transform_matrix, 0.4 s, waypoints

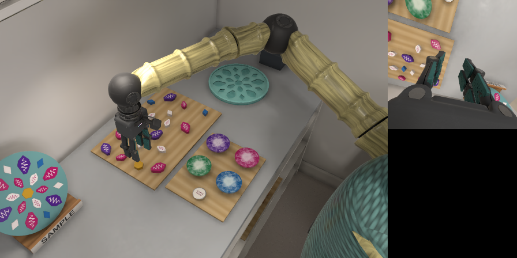R 715 147 1001, -1 0 -100, -14 99 0, 42. Base. Camera 142 542 1823, 45 -51 -74, -75 -66 0
matrix: -0.990 -0.139 -0.013 0.715 -0.139 0.990 -0.005 0.147 0.014 -0.003 -1.000 1.001; gripper: 0.042
base: 0.000 0.000 0.000

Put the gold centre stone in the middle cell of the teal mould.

matrix: -0.993 -0.114 -0.013 0.784 -0.114 0.994 0.000 0.112 0.013 0.002 -1.000 0.924
